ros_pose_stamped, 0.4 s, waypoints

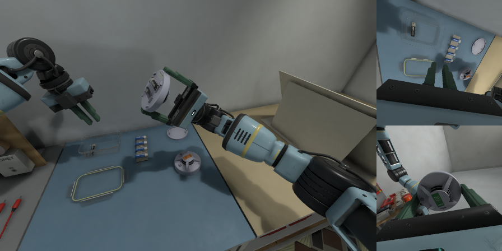R 543 75 318, -32 73 61, 25 -55 79, 99. L 617 315 188, 11 -26 -96, 31 -91 28, 17. Base. Camera 211 0 474, 79 0 -61, 0 -100 0
right_pose: {position: {x: 0.5430, y: 0.0747, z: 0.3182}, orientation: {x: 0.089, y: -0.434, z: -0.876, w: 0.189}}
right_gripper: {position: 0.0988}
left_pose: {position: {x: 0.6174, y: 0.3154, z: 0.1883}, orientation: {x: 0.976, y: 0.162, z: 0.036, w: 0.140}}
left_gripper: {position: 0.0166}
base: {forward: 0.0000, left: 0.0000, turn_left: 0.000}

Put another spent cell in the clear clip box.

right_pose: {position: {x: 0.5430, y: 0.0747, z: 0.3184}, orientation: {x: 0.089, y: -0.434, z: -0.877, w: 0.189}}
right_gripper: {position: 0.0888}
left_pose: {position: {x: 0.5847, y: 0.2549, z: 0.2612}, orientation: {x: 0.954, y: 0.168, z: 0.059, w: 0.240}}
base: {forward: 0.0000, left: -0.0001, turn_left: 0.000}
